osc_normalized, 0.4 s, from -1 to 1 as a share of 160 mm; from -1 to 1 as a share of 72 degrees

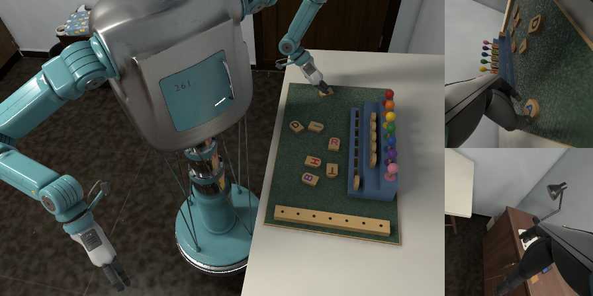R 367 -406 237, 0 0 -100, 100 0 0, 96, tips 15 -12 123, 21 106 124, 4 106 125. L 60 528 48, 11 54 -84, -98 20 0, 24, tips 15 -20 124, 15 -74 125, 6 -44 74. Camera 861 -284 1086, -58 25 -77, 52 84 -12

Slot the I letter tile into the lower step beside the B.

[0.000, 0.000, 0.000, 0.000, 0.000, 0.000, -1.00, 0.000, 0.000, 0.000, 0.000, 0.000, 0.000, 0.000, 0.000, 0.000, 0.003, -0.003, -0.098, -0.001, -0.001, 0.022, 0.43, -0.001, 0.019, 0.000, 0.000, -0.018, -0.004, 0.000, 0.000, 0.000]
